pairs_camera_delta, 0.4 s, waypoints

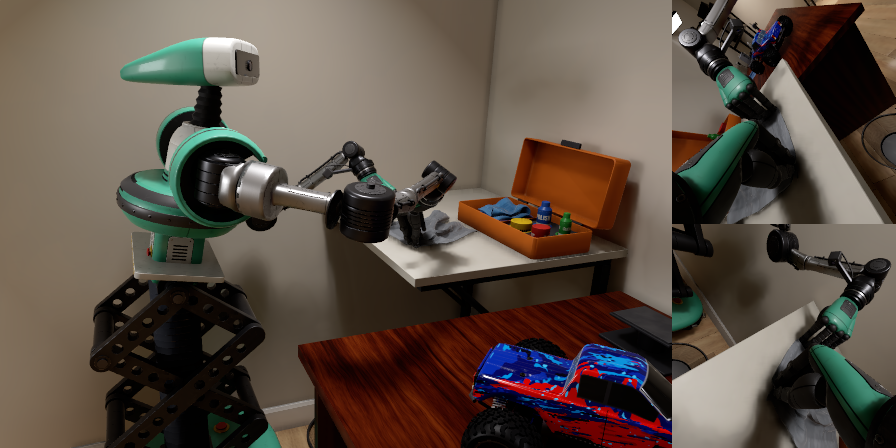R 199 40 1452, 18 87 45, -59 -27 76, 0, tips 15 39 126, 21 53 126, 3 49 126, -12 47 122, -28 49 109. L 133 -4 1584, 26 89 36, -42 -23 88, 0, tips 15 -38 125, 21 -52 126, 4 -50 127, -13 -47 121, -27 -49 109. Base. Camera 498, 1 -95 -31

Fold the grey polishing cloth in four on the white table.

R: position x=+4 y=-15 z=-7 rotation rx=+0.4 ry=+4.6 rz=+2.2 grip=+1 thumb thumb_x=+1 thumb_y=+15 thumb_z=-5 index index_x=-1 index_y=-8 index_z=-3 middle middle_x=+1 middle_y=-4 middle_z=-2 ring ring_x=+0 ring_y=+0 ring_z=+0 little little_x=+0 little_y=+0 little_z=+0 | L: position x=+5 y=-12 z=-1 rotation rx=+0.4 ry=-2.0 rz=+0.2 thumb thumb_x=+1 thumb_y=-14 thumb_z=-5 index index_x=-1 index_y=+8 index_z=-3 middle middle_x=+1 middle_y=+6 middle_z=-3 ring ring_x=+0 ring_y=-1 ring_z=+0 little little_x=-1 little_y=+1 little_z=+0 | base forward=+0 left=+0 turn_left=+0.0
